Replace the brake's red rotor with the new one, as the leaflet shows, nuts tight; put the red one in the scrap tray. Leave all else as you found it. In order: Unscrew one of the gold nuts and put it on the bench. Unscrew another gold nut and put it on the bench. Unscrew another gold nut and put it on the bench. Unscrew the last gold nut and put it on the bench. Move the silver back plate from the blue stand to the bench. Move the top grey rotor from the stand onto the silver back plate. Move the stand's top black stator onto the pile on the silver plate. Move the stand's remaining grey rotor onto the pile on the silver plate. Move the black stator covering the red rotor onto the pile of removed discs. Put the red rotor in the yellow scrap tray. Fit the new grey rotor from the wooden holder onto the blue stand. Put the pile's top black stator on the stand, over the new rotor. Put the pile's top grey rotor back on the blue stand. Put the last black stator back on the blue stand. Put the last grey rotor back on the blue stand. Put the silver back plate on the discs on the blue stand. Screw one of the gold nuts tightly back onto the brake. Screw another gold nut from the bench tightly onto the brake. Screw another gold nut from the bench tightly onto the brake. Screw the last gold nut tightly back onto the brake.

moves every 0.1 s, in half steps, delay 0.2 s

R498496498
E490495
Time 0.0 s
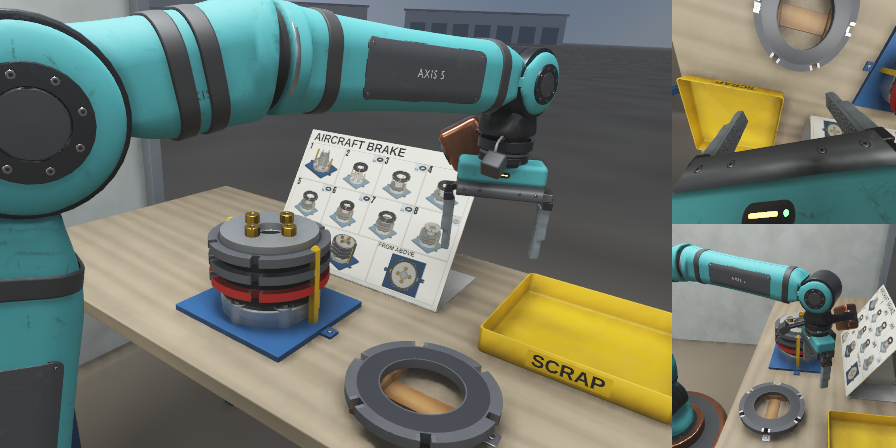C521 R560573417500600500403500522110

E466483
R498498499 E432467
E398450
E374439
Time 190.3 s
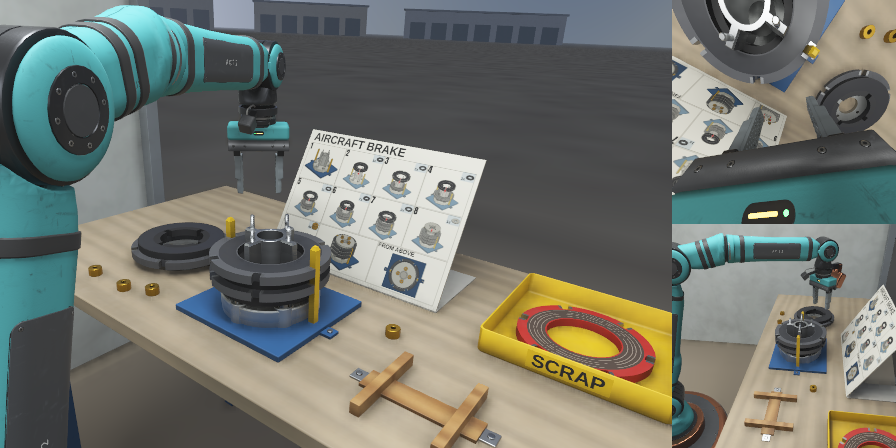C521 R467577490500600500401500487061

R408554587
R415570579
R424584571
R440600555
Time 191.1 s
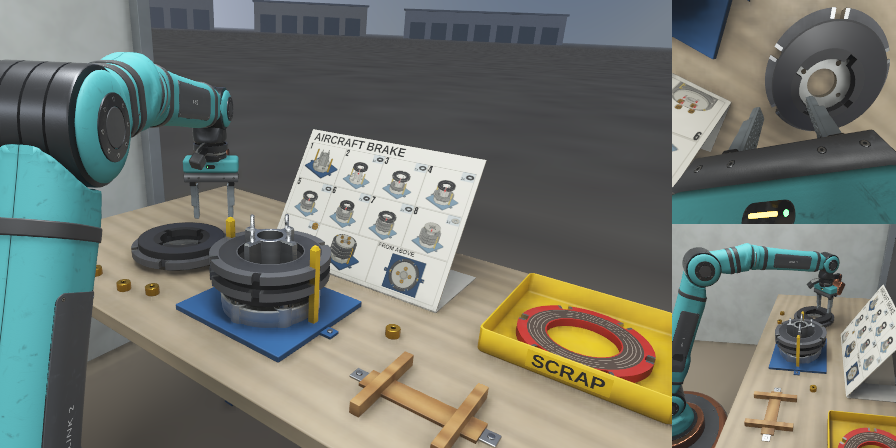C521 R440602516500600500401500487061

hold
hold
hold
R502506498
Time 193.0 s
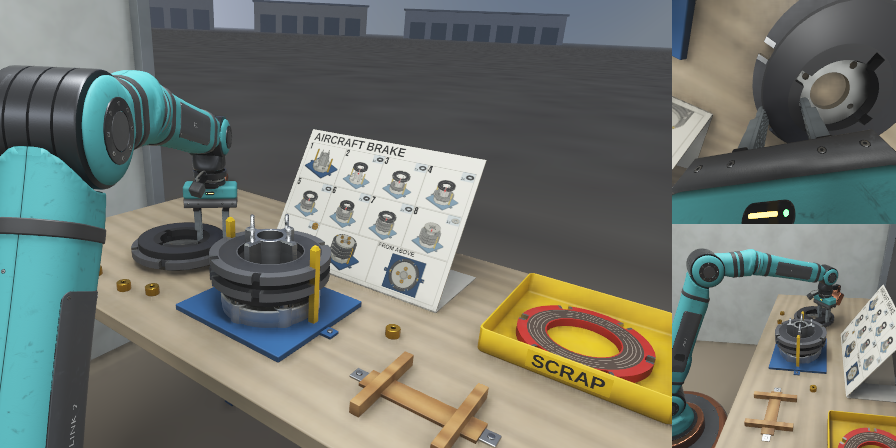C521 R440614517500600500401500487044

R507408491
R515384482
R529376468
R543378453
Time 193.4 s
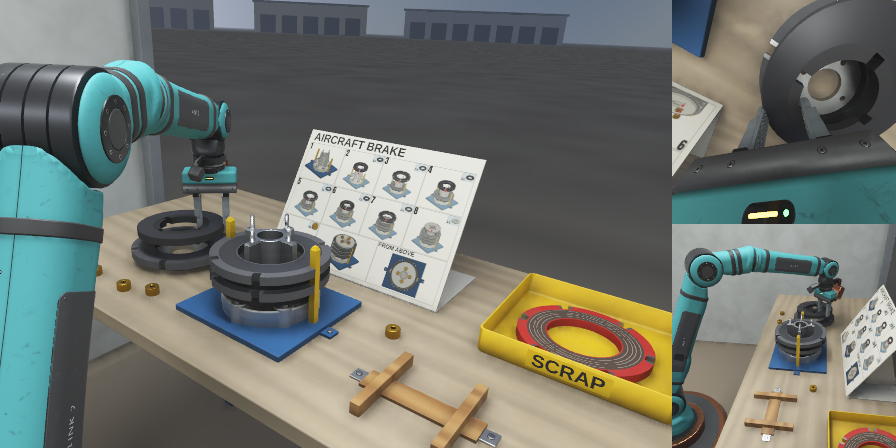C521 R440604516501600500401501487044

R559396439
R568410429
R576428420
R583442412
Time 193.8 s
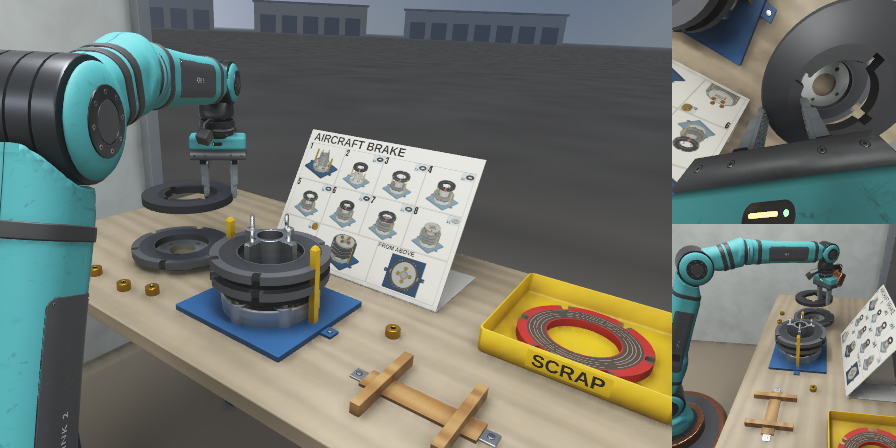C521 R448585508501600500401501486044

R587456409
R589468407
R590478405
R590486403
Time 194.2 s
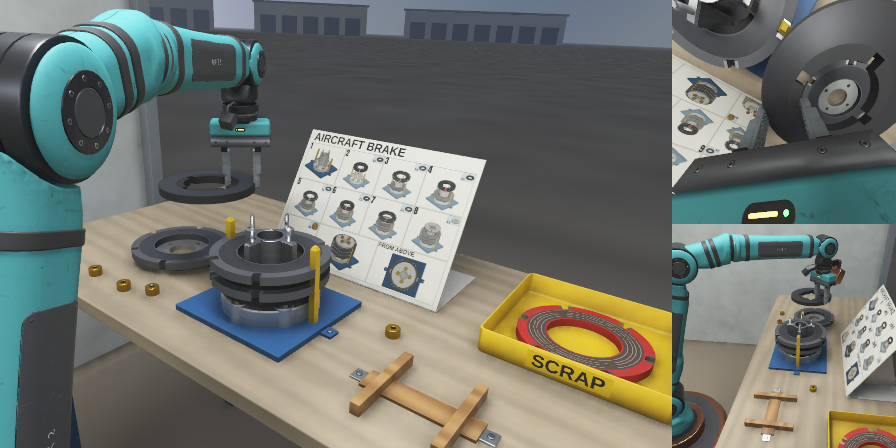C521 R462576494501600500401501486044

R590490403
R590494403
R590496405
R587500409
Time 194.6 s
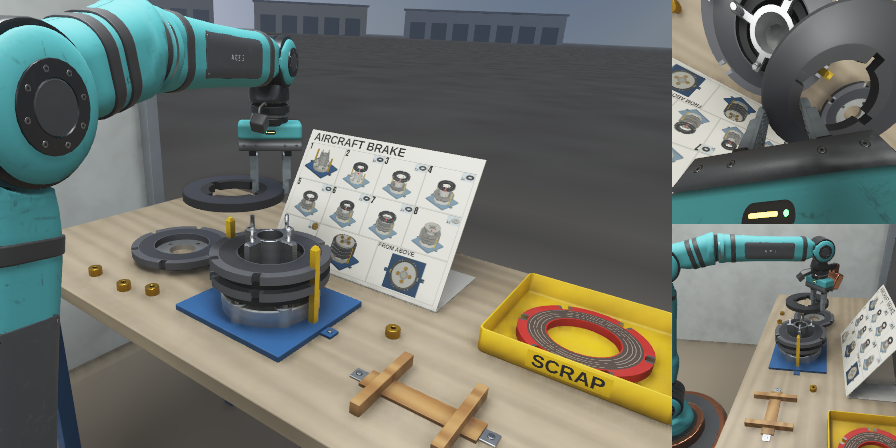C521 R478574477501600500401501486044

R573504423
R550514444
R527514467
hold
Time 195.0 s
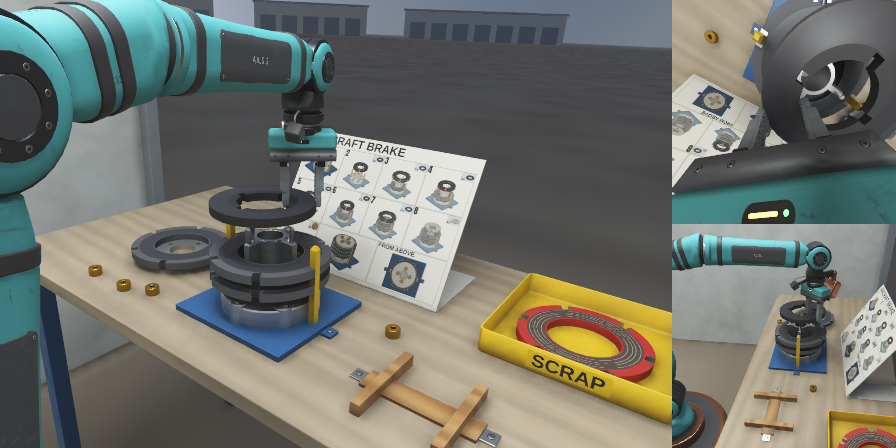C521 R492574463501600501401501487044

hold
R498496498
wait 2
R498496500499500504500
hold
R498506500
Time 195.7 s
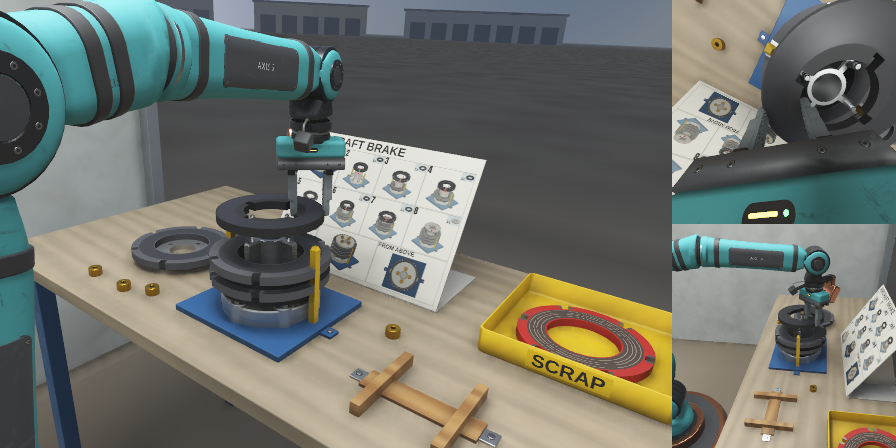C521 R495577460501600500401501487044

R496516497
R496526497
R498530498
R498530498
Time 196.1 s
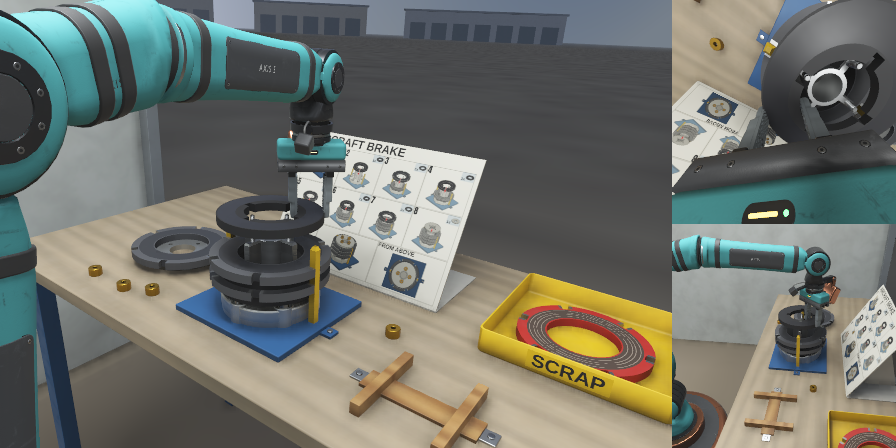C521 R495578460500600500401500487044

R498532498
R498534498
R498536498
R498534498
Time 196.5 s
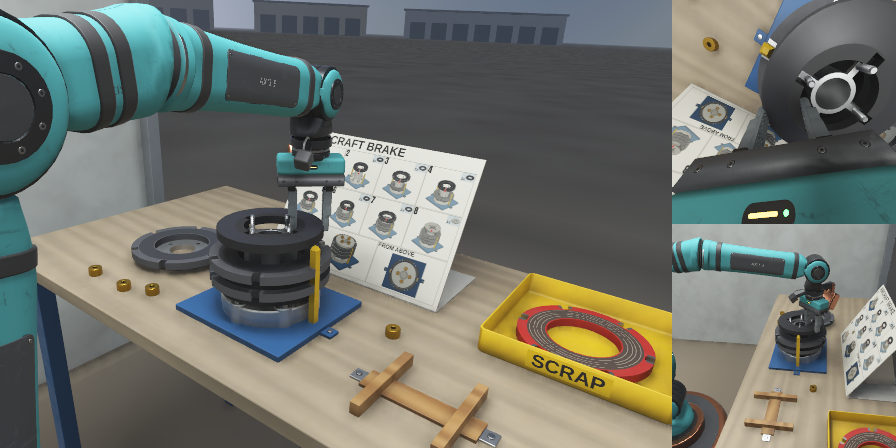C521 R495585460500600500401500487044

R498526498
R498514498
hold
hold
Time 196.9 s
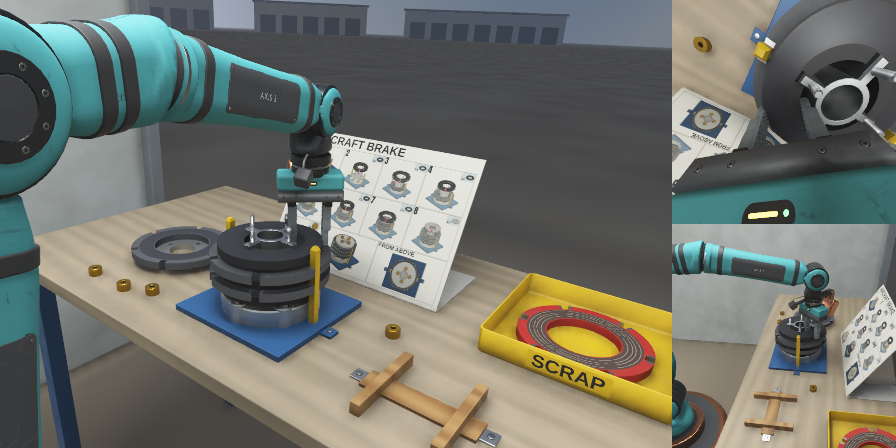C521 R495591460500600500401500487044

R498500498500500500510
R500500498500500500507
hold
R500496500
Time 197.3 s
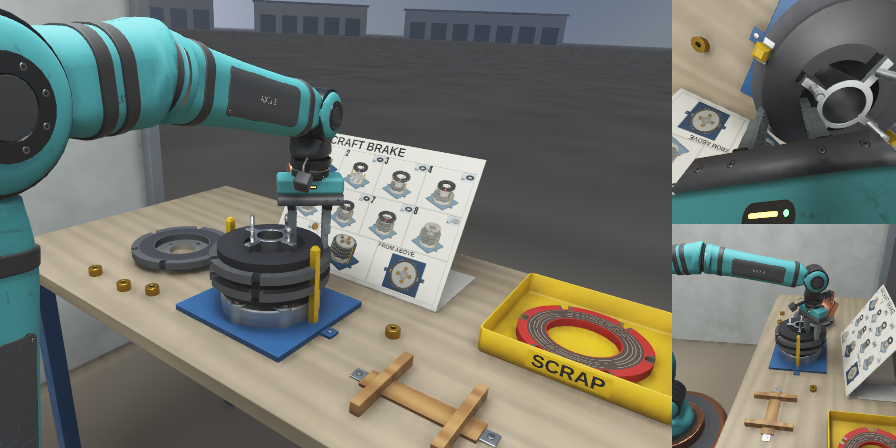C521 R495592460500600500401500487052

R498488500
R498476498
R498458498
R500444498
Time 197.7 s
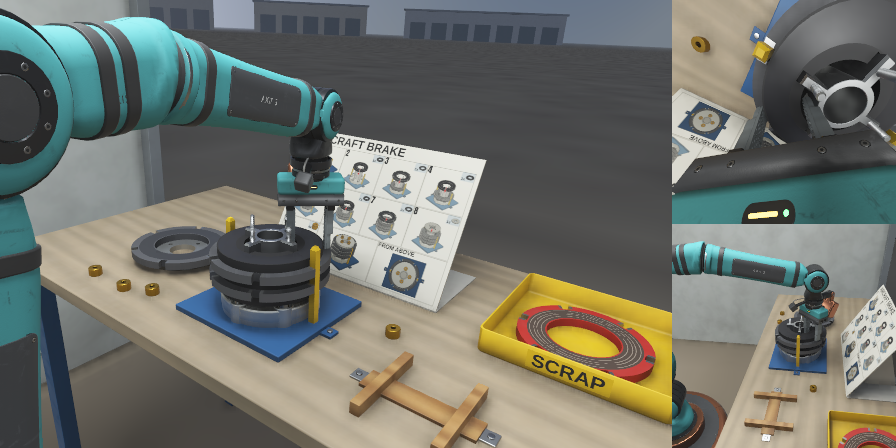C521 R495592460500600500401500487051

R500434500
R498434500
R491440507
R479450519500500500513
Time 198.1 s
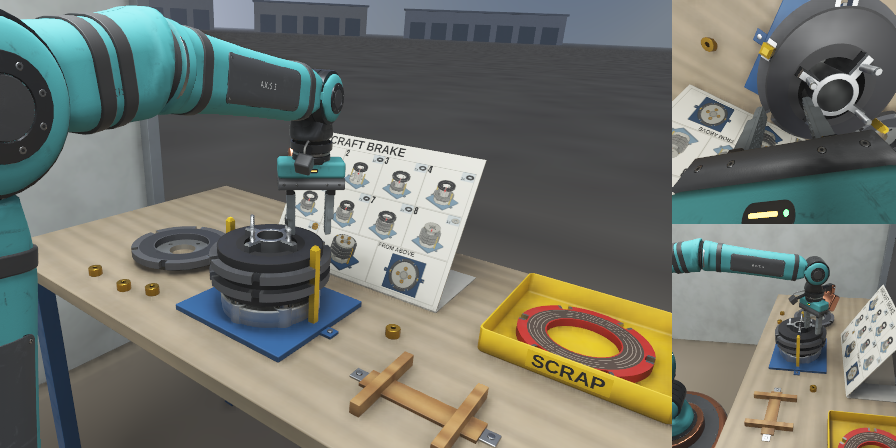C521 R495585460500600500401500487051

R458466545
R434480568
R418494586
R411500593
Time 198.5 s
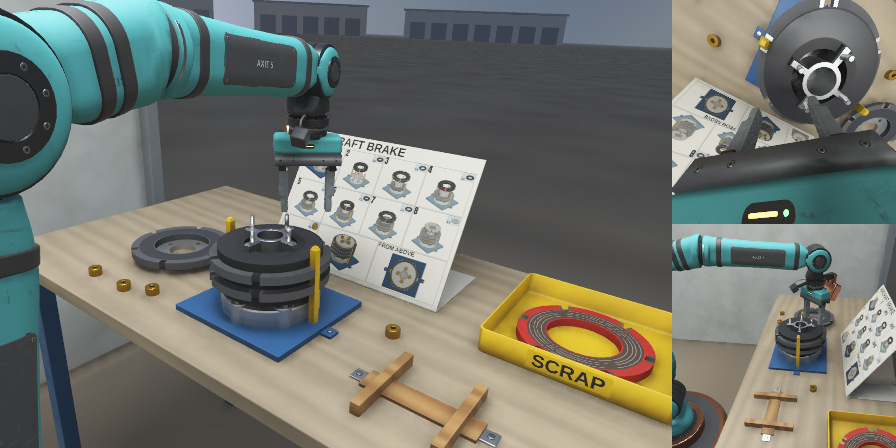C521 R492575463500600500401500487064

R411506595
R411510595
R411516595
R413524593
